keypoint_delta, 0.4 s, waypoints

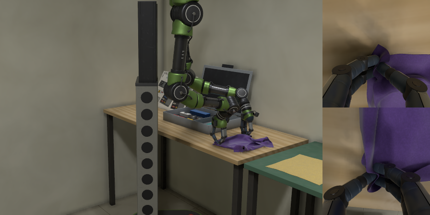R 320 694 2142, 0 100 0, 75 0 -66, 0, tips 0 -9 144, 12 3 146, -12 3 145. L 507 693 2287, 1 100 0, 40 0 -92, 0, tips 0 9 145, 12 -4 147, -12 -5 146. Base. Camera 712, 0 23 97, 100 0 0

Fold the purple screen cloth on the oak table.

R506462491496501504503501498t500524486i500479488m500482491 L506462491t500474484i500523488m500521489 B500500500
